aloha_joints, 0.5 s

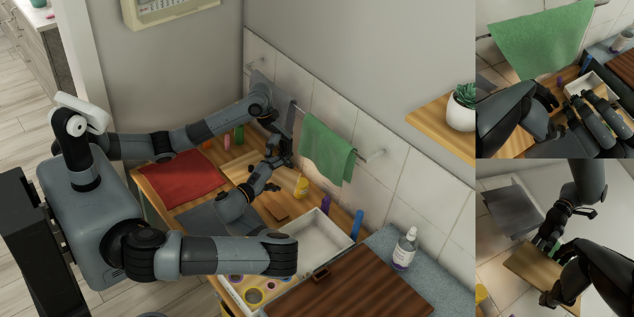R joints 76 50 -108 110 -31 -82 109, 614 -40 249, 86 -11 -49, 50 32 80, 65, tips 17 3 124, 27 85 125, 6 85 125, -16 85 121. L joints 55 12 -17 78 48 -101 45, 633 9 258, -48 -37 -79, -88 15 46, 36, tips 17 -21 123, 26 -73 125, 6 -73 124, -15 -73 121. Torso joints 660. Base. Camera -88 -843 1354, 40 59 -70, 83 -56 0
[0.953, 0.215, -0.305, 1.363, 0.832, -1.767, 0.790, 0.37, 0.017, -0.021, 0.123, 0.026, -0.073, 0.125, 0.006, -0.073, 0.124, -0.015, -0.073, 0.121, 1.329, 0.870, -1.892, 1.928, -0.539, -1.436, 1.894, 0.68, 0.017, 0.003, 0.124, 0.027, 0.085, 0.125, 0.006, 0.085, 0.125, -0.016, 0.085, 0.121, 0.660, 0.000, 0.000, 0.000]

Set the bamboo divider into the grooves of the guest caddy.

[0.941, 0.231, -0.331, 1.380, 0.852, -1.751, 0.807, 0.28, 0.017, -0.025, 0.123, 0.026, -0.068, 0.125, 0.006, -0.068, 0.124, -0.015, -0.068, 0.121, 1.327, 0.869, -1.893, 1.925, -0.541, -1.437, 1.896, 0.52, 0.018, 0.017, 0.124, 0.026, 0.077, 0.125, 0.006, 0.080, 0.124, -0.016, 0.083, 0.121, 0.661, 0.000, 0.000, 0.000]
